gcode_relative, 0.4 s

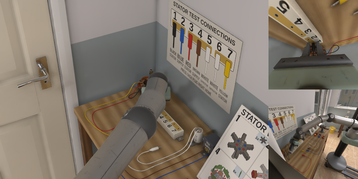R 583 -611 864, 49 -25 -83, 46 89 0, 21. Camera -467 28 1859, 71 -37 -60, -47 -88 -2

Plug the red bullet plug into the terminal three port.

G91 G1 X-13.0 Y7.5 Z41.0 A-1.0 B0.5 C1.0 S21.3
